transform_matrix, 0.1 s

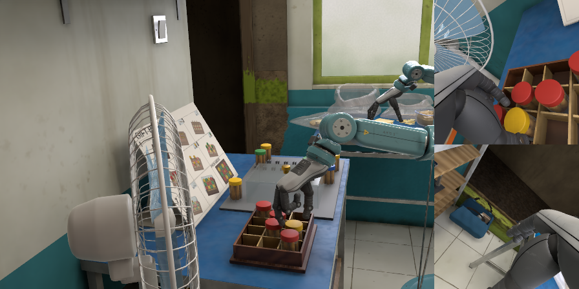R 317 -332 869, -6 0 -100, 100 0 -6, 96, tips 15 -12 123, 21 106 124, 4 106 125. L 449 663 868, 1 0 -100, -65 -76 -1, 32, tips 15 -14 124, 15 -78 126, 6 -44 66. Base. Camera 222 1514 1300, 41 -87 -28, -91 -41 -6
right matrix: -0.001 0.998 -0.057 0.317 1.000 0.001 0.002 -0.332 0.002 -0.057 -0.998 0.869; gripper: 0.096; thumb: 0.015 -0.012 0.123; index: 0.021 0.106 0.124; middle: 0.004 0.106 0.125
left matrix: 0.756 -0.655 0.012 0.449 -0.655 -0.756 -0.002 0.663 0.010 -0.006 -1.000 0.868; gripper: 0.032; thumb: 0.015 -0.014 0.124; index: 0.015 -0.078 0.126; middle: 0.006 -0.044 0.066
base: 0.000 0.000 0.000

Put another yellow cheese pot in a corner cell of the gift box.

right matrix: -0.001 0.998 -0.056 0.316 1.000 0.001 0.002 -0.332 0.002 -0.056 -0.998 0.869
left matrix: 0.701 -0.713 0.011 0.449 -0.713 -0.701 -0.002 0.622 0.009 -0.006 -1.000 0.885; gripper: 0.034; thumb: 0.015 -0.013 0.124; index: 0.015 -0.080 0.126; middle: 0.006 -0.044 0.072
